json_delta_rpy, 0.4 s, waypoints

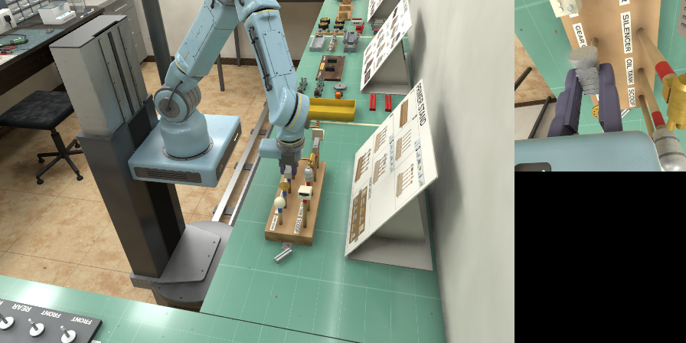R 441 -195 113, 0 14 -99, 100 -1 0, 18. Base. Camera 582 -993 743, -22 76 -61, 97 23 -7

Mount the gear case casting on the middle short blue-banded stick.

{"arm": {"position": {"x": 0.0, "y": 0.1, "z": 0.0}, "rotation": {"roll": -0.2, "pitch": -0.2, "yaw": 0.5}, "grip": 0.45}, "base": {"forward": 0.0, "left": 0.1, "turn_left": 0.0}}
